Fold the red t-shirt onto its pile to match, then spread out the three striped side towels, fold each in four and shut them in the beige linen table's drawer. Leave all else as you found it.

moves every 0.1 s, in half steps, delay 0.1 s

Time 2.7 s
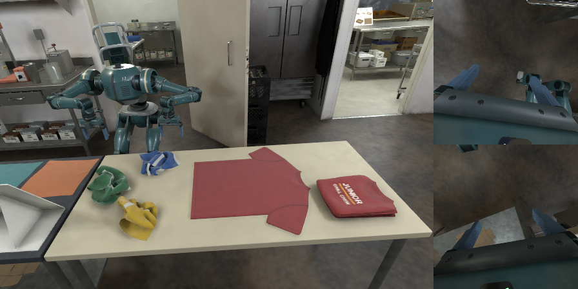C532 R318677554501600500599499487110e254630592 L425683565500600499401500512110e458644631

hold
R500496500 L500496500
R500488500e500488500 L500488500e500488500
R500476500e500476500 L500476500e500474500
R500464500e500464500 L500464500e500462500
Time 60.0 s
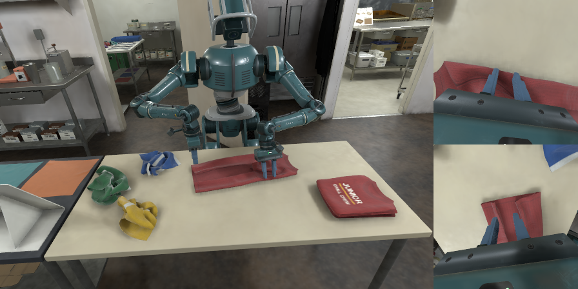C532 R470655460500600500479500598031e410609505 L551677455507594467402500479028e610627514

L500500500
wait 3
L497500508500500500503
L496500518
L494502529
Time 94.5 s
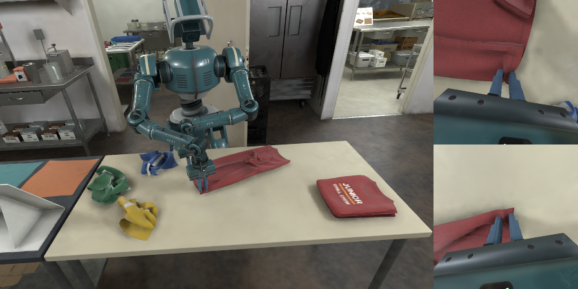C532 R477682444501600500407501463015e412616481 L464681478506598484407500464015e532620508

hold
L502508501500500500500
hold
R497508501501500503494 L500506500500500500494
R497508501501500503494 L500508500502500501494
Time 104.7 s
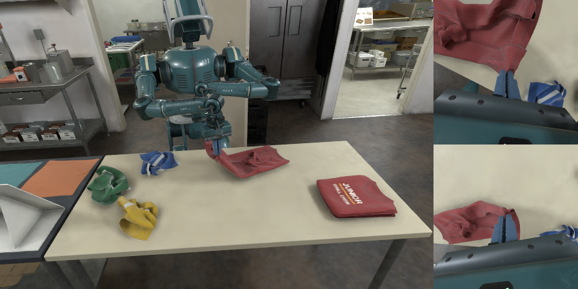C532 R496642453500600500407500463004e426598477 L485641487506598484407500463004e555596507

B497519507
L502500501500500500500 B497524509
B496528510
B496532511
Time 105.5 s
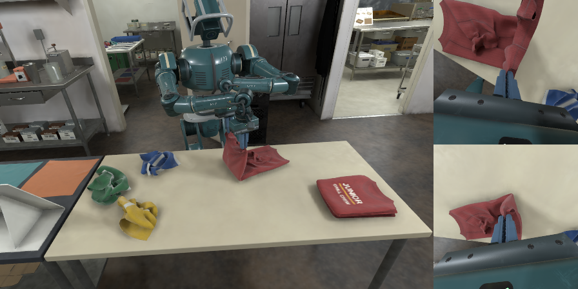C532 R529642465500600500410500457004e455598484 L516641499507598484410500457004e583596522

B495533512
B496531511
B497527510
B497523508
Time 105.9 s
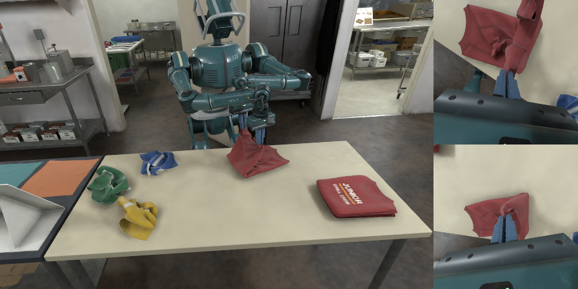C532 R545642472499600500411500454004e471598489 L531641505508598485411500454004e597596531

B497518506
B498512504
B499506502
hold
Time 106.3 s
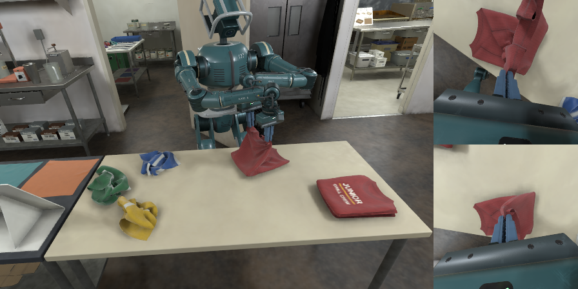C532 R550642474500600500411500454004e478598491 L536641507508598485412500453004e603596535

hold
hold
hold
hold
hold
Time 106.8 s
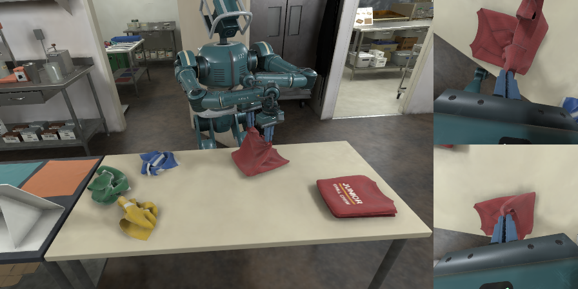C532 R550642474500600500411500454004e478598491 L536641507508598485412500453004e603596535

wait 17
R505504502 L507504503500502500500
R512510507500502500500 L516510507
R519516512499504502500 L527516512499504502500
R524520515499504502500 L534520517499506502500
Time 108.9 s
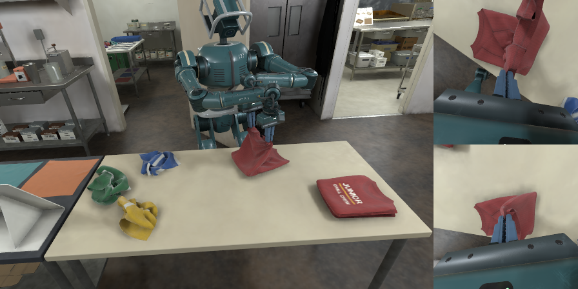C532 R552644476499600500411499455004e480599492 L539643509507598484411499455004e606597537

R527524514497506501500 L538524519499506502500
R527528514497506501500 L537528516499506502500
R524530515499504502500 L533530514499504502500
R524532515499504502500 L531530514499504502500
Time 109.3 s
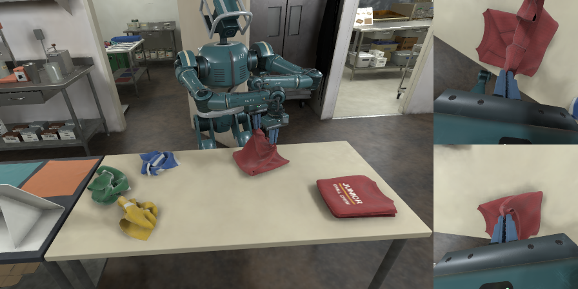C532 R558650479498600499409498458004e485601495 L547649512505598483409498458004e615600545

R525534513 L529534515498506504500
R523534512499504502500 L527534514
R523536512499504502500 L527536514498504504500
R521538511 L523538512498504504500
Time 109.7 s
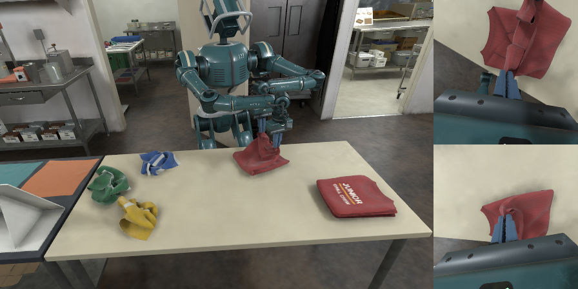C532 R562657481496600499408496461004e491604498 L552655515503598482408496461004e621603552

R521540511497502501500 L521540511498504504500
R519542511 L519540511498504504500
R518542508499502502500 L518542510498502504500
R515544506 L514544508498502504500
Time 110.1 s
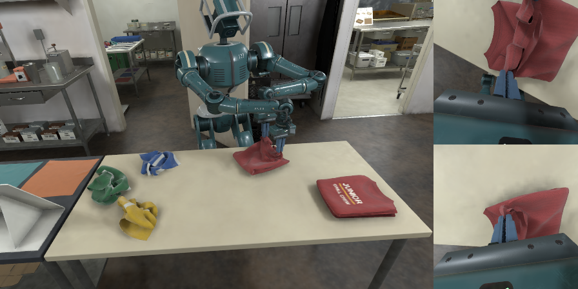C532 R567667484495600498407495462004e497607503 L557665517499598481407492464004e625607559

R513544506499502502500 L511546505e509512519
R510544502 L509546504499500502500
R505536502 L505536502499500502500
R504526502499500502500 L504526502
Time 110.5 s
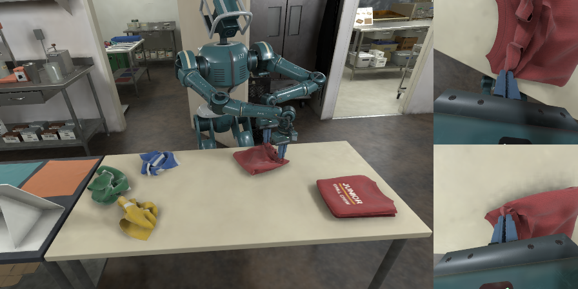C532 R569676485494600498407494463004e501610507 L559674518497598480407490464004e626610563

R503514499 L502512501499500502500
hold
R498500499 L500500500
hold
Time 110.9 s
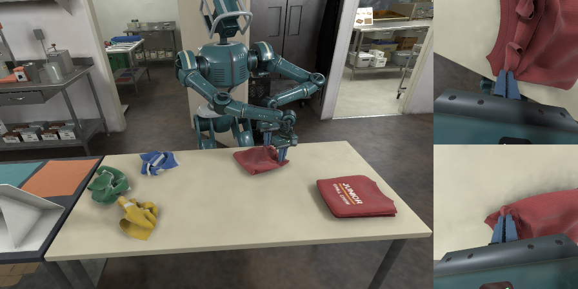C532 R569677485493600498407493463004e502611508 L559676518497598480407489464004e626611564

hold
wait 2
R496500498 L496500498
R491500496 L491500496500502500500 B500502502
R481502494500502500500 L484500493 B501505505
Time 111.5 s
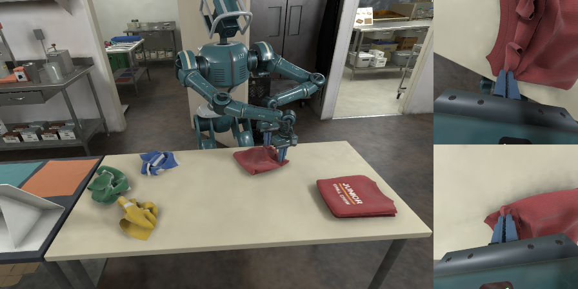C532 R569677485493600498407493463004e501611508 L558676518497598480407490464004e626611563

R474502491500504500500 L478500490500504500500 B501507509
R466500487500504500500 L472502490500504500500 B501509511
R458500485500504500500 L462500487500506500500 B501511513
R453500483500506500500 L458500485500506500500 B501513514
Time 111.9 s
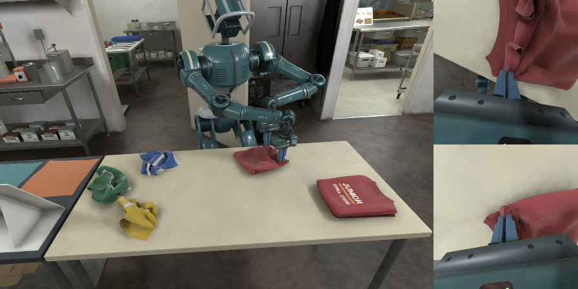C532 R569677485494600497407493463004e499613503 L558676518497598480407490464004e626613562

R447500481502508501500e446502470 L458500482500506500500 B502515515
R445500480502508501500 L453500482499506502500 B502515516
R444502478500506500500 L451500482499508502500e466502461 B502515517
R443502479500506500500 L451500481500508500500 B501515518
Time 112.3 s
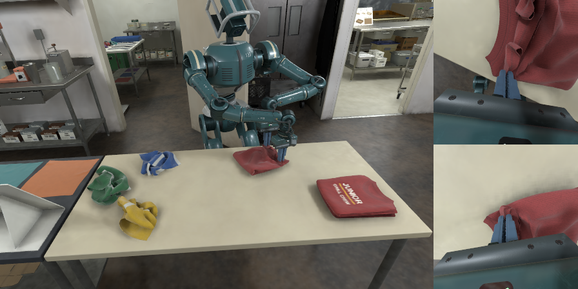C532 R569677485494600497407493464004e498614498 L559676518496598480407489464004e627615562

R444500481500506500500 L453498482500506500500 B501515517
R450500484502506501500 L456500485500506500500 B501514515
R454500483502506501500 L461500487500506500500 B502513514
R461500484500506500500 L466500487500506500500 B502511512
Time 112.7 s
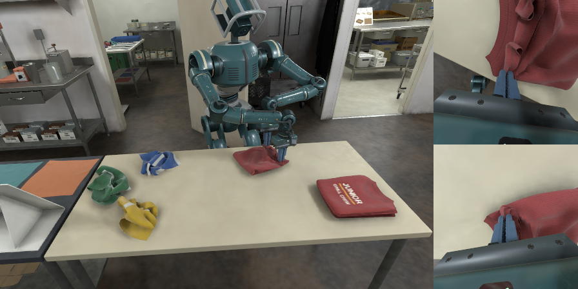C532 R569677485494600498407493463004e498615495 L559676518497598480407490464004e627616562

R468502488 L472500488 B501509510
R475502492500502500500 L479500492500502500500 B500507508
R484500495 L486500496 B500504505
hold
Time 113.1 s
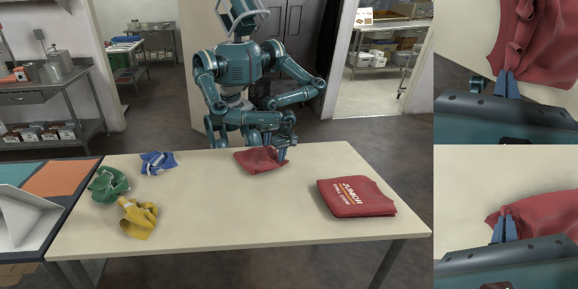C532 R569677485494600497407493463004e498616494 L559676519497598480407490464004e627617562

R498500499
L500500500500502500500
L500500500
hold
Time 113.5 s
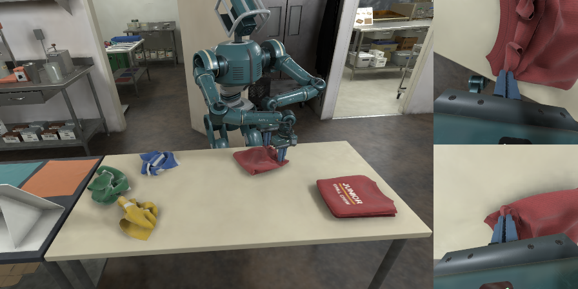C532 R569677485494600497407493463004e498615493 L559676518497598481407490464004e627617562

hold
R503500502499500502500 L502500501
R507500504 L504500500499500502500
R510502506500500504500 L508502503
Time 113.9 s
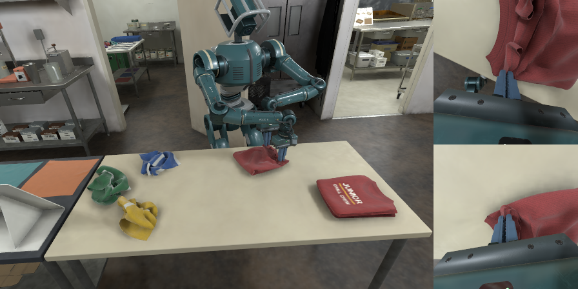C532 R570677485493600497407493463004e499615494 L559676518496598480407489464004e628617562

R512502507498500506500 L510502504498500503500
R515502510497500505500 L511502502
R515502510497500505500 L511502502499500502500
R512502507498500506500 L509502501499500502500
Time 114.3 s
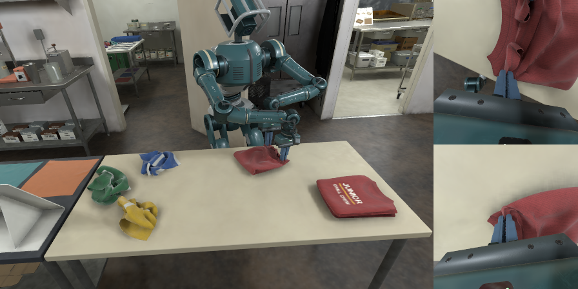C532 R573678487489599495408488463004e504615495 L561676519495598479407487464004e630617565

R508502505
R505500503499500502500 L503500499499500502500
R500500500
hold
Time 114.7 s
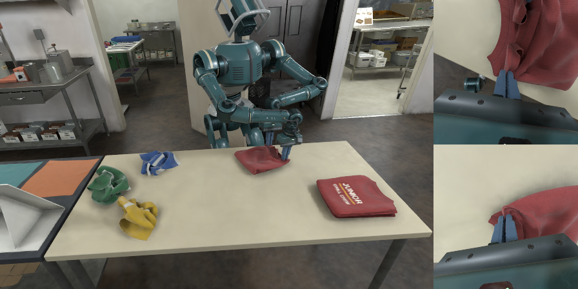C532 R574678488487599495408486463004e506615496 L562676519494597479408486464004e631617566

hold
hold
hold
R500502500
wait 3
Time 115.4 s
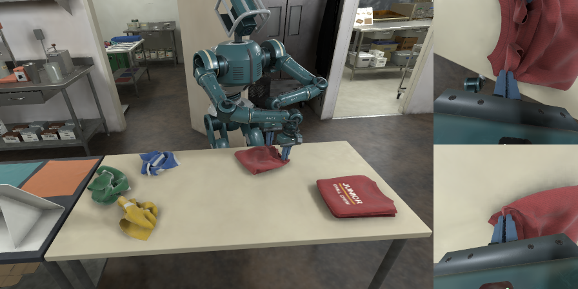C532 R574678488487599495408486463004e506615496 L562676519494597479408486464004e631617566

R500500500500500500510 L500500500500500500510
R500500500500500500504 L500500500500500500504
R500500500500500500513 L500500500500500500510
R498498499 L497500501
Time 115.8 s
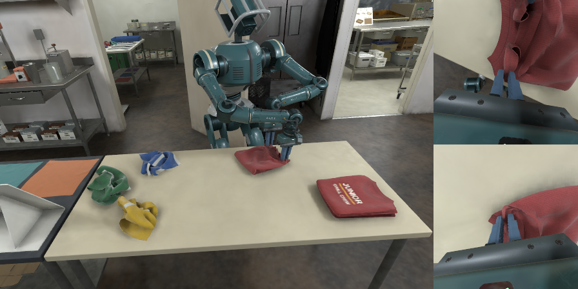C532 R574678488487599495408486463014e506615496 L562676519494597479408486464006e631617566

R498498499500500500516 L497500501500500500524
R498498499 L498498499
R498498499500500500516 L498498499502500501537
L497498498
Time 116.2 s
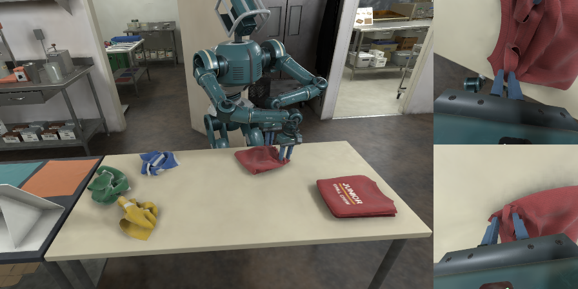C532 R573677488487599495408486463039e506615496 L562676519493598479408486464020e631617566

R498500499500500500511 L496500500500500500530
R496504500 L496504500
R496508500 L496510500
R498512499 L497512498
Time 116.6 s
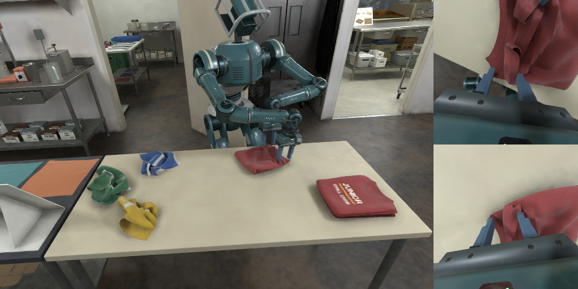C532 R573678488487599495408486463050e505615496 L561677519493598479408486464050e630617565

R498514499 L498512499
R500510500 L500510500
hold
hold
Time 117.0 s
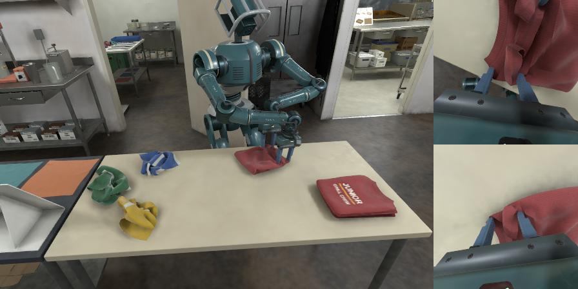C532 R573680487487599495408486463050e505616496 L561679519493598479408486464050e630618565

hold
R500502500 L500502500
R500504500 L500504500
R498506499 L498506499
R498506499 L499506497
L499508497
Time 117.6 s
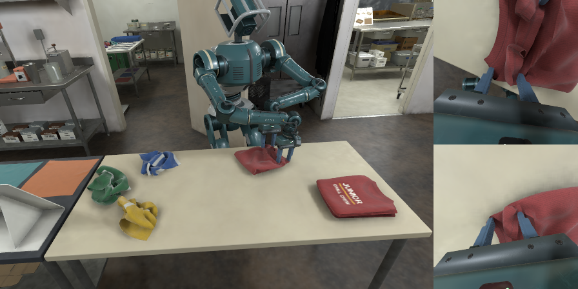C532 R572681487487599495408486463050e505616496 L560680519493598479408486464050e629619565

R500504500 L501508498
R500506500
hold
R498506499 L500506500
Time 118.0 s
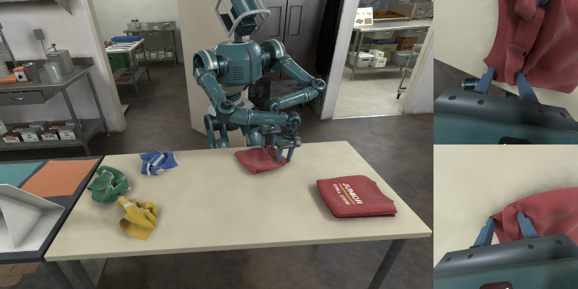C532 R572681487487599495408486463050e505616496 L560680518493597479408486464050e629619566

R498506499500500500496 L501506498501500498493
R498508499 L501506498
R498508499500500500494
R500506500501500498490
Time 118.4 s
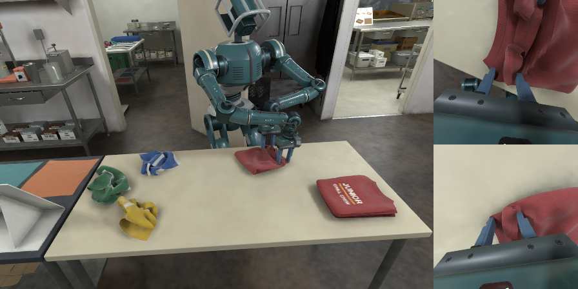C532 R572681487487599494408485463044e505616497 L560680518493597479408486465043e629619565

R502506501503500499497
R502508501 L503508499501500498497
hold
hold
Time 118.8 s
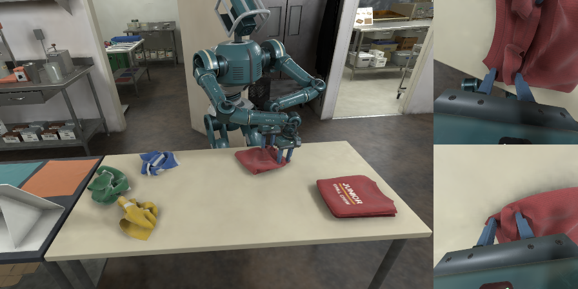C532 R572681487487599495408486463042e506616497 L560681518493597479407485465041e629619565

R500508500501500498496 L504508500501498498496
R500508500501500498493
hold
hold
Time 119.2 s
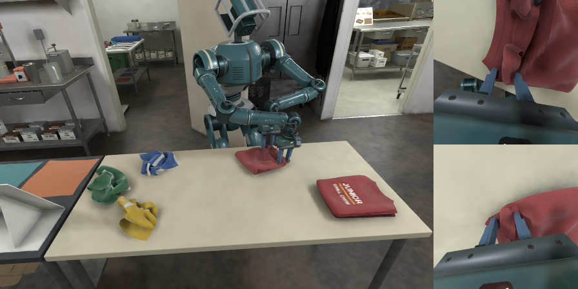C532 R572681487487599495408486463036e505616497 L560680518493597478408485465038e629619565

R500508500500500500497 L504508500501500498493
R500506500500500500496
R502508501501500498492 L506510502502500497497
R502508501
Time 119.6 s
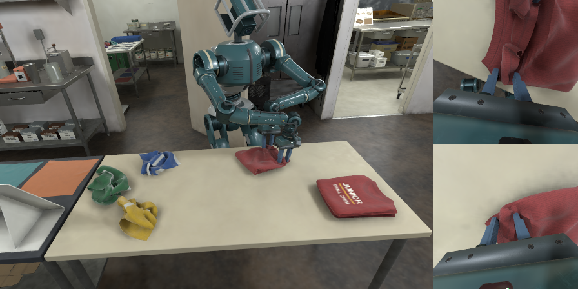C532 R572681487487599494408485463027e505616497 L560680518492597478408485465030e629619566

R500508500501500498497 L506508502502498497491
hold
R502508501501500498492 L506510499501500498496
hold
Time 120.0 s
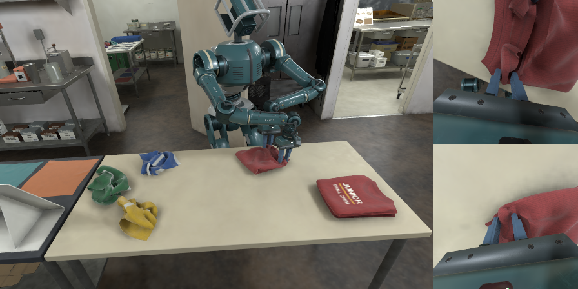C532 R572681487487599494408486463022e505616496 L560680518493597478408485464021e629619565

R500508500503500499495 L506508502501500498492
R500508500
R500508500500502500493 L506510499502498497494
hold
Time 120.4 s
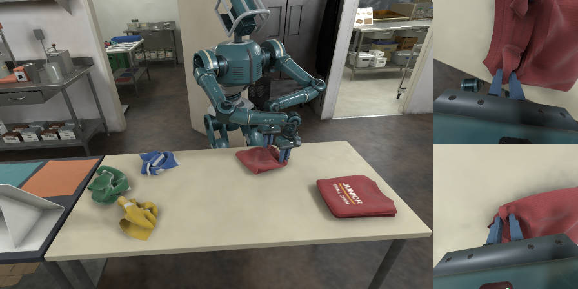C532 R572681487487599495408486463012e505616496 L560680518493597478408485465013e629619565

R498510499500500500494 L506510499501500498493
R498508499502500501494 L506508499501500498493
L504508500501500498495
hold
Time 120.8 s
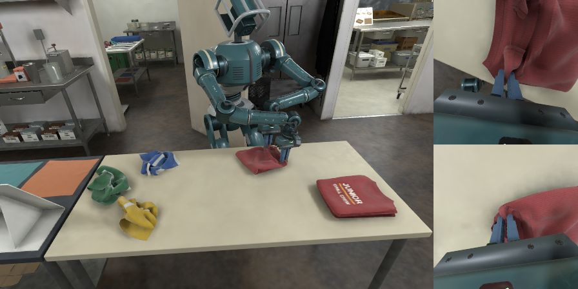C532 R572681487487599495408486464007e505616496 L560680518493597478407486465008e629619565

hold
hold
R498504499 L506502499
R498496499 L503496499503498499500
R497488498 L501486498
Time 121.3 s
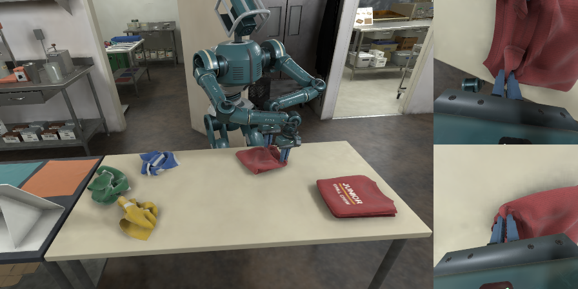C532 R572680487487599495408486464006e505616496 L560679518493598479408486464008e629619565

R497480498 L499478497
R497474498499498497490 L498472499
R498472499 L498470499
R498472499500500500500 L497470498
